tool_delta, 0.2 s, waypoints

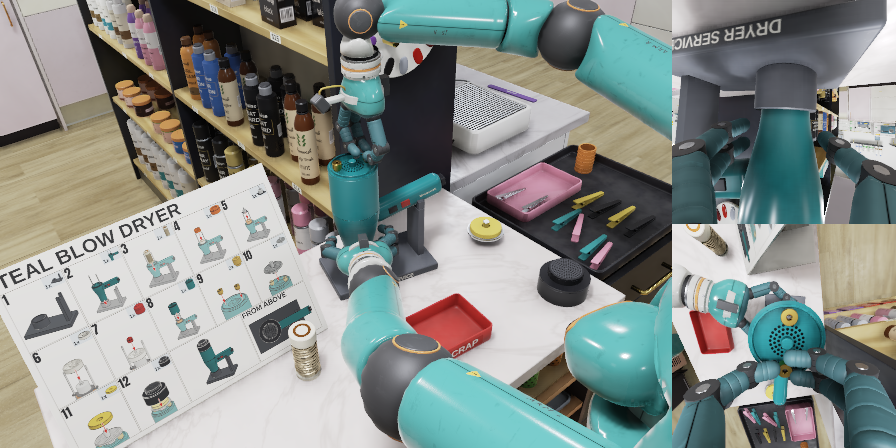R 9 488 823, -2 100 0, -48 -1 88, 6, tips 0 -12 130, 12 8 130, -12 13 132. L -11 650 814, -9 34 94, -100 0 -9, 74, tips 0 46 145, 12 -45 146, -12 -46 147. Base. Camera 735, -5 60 80, 100 8 0

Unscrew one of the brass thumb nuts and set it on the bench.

R499498500500499440494t500505497i500499500m500493496 L500500500500500500501t500500500i500499500m500500500 B500500500
